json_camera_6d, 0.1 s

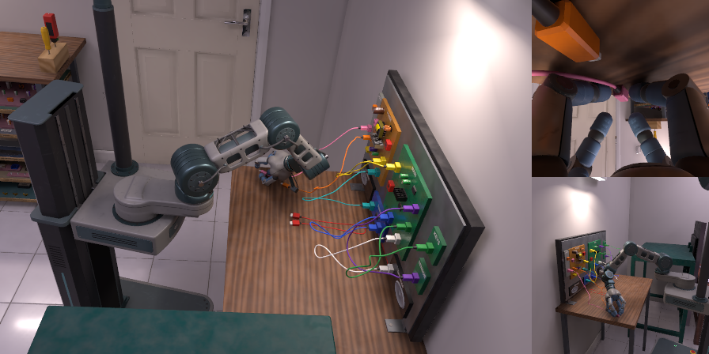R -6 -31 1705, -57 10 82, -77 -41 -49, 37, tips 0 -28 155, 27 0 156, 0 28 157, -28 0 157. Base. Camera 1068, 9 -78 -62
{"arm": {"position": [-0.006, -0.031, 1.705], "rotation": [-0.283, 0.909, -0.308, -0.774, -0.405, -0.486], "gripper": 0.037, "thumb": [0.000, -0.028, 0.155], "index": [0.027, 0.000, 0.156], "middle": [0.000, 0.028, 0.157], "ring": [-0.028, 0.000, 0.157]}, "base": [0.000, 0.000, 0.000]}

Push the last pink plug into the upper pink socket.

{"arm": {"position": [-0.005, -0.028, 1.707], "rotation": [-0.284, 0.907, -0.312, -0.774, -0.408, -0.483], "gripper": 0.028, "thumb": [0.000, -0.024, 0.154], "index": [0.015, 0.000, 0.152], "middle": [0.000, 0.014, 0.151], "ring": [-0.013, 0.000, 0.151]}, "base": [0.000, 0.000, -0.001]}
